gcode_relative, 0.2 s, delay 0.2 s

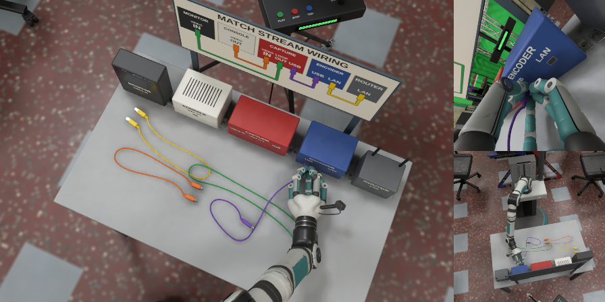R 811 -157 48, 93 30 -22, -31 29 -90, 13, tips 0 -14 145, 12 -4 144, 7 11 144, -7 15 145, -14 -7 145. Base. Camera 387 -98 1403, 27 13 -95, 43 -90 0

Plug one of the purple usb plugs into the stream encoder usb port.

G91 G1 X0.0 Y0.0 Z0.0 A0.0 B0.0 C0.0 S0.0
M100 (thumb) 0.0 -5.9 3.9
M100 (index) 8.6 -2.8 5.9
M100 (middle) 5.2 6.5 5.2
M100 (ring) -5.6 7.4 5.4
M100 (little) -8.3 -2.7 5.7
